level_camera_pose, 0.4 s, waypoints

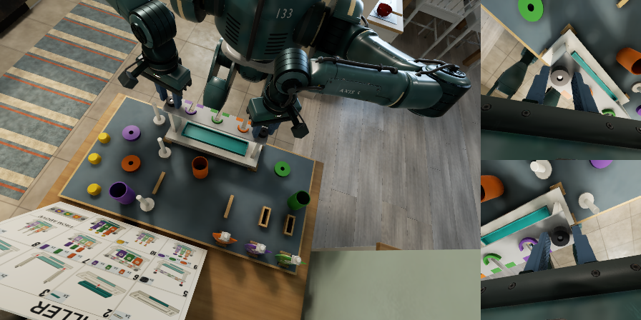R -115 489 374, 0 100 1, -88 -1 48, 34. L 133 490 298, 0 100 0, -96 0 -27, 34. Base. Camera 1416, 13 91 39, 99 -14 0
R471622343500600501412499548034 L533623325500600500404500473034 B500500500

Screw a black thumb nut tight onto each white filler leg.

R471622343499600500405500468034 L533623325500600500459500409034
